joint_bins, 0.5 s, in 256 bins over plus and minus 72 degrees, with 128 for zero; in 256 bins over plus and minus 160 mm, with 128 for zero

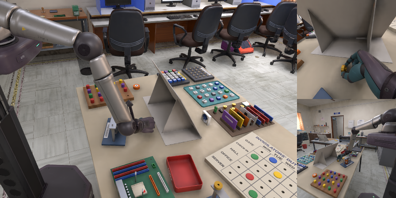R joints 5 106 -9 51 -76 -55 89, 599 99 19, -19 69 -70, 97 26 0, 11, tips 15 29 124, 15 65 125, 7 45 63, -10 43 56, -22 42 51. Torso joints 958. Camera 604 -729 749, 1 82 -57, 100 1 4

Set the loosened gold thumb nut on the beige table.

128 128 128 128 128 128 128 0 128 128 128 128 128 128 128 128 128 128 128 128 128 128 128 128
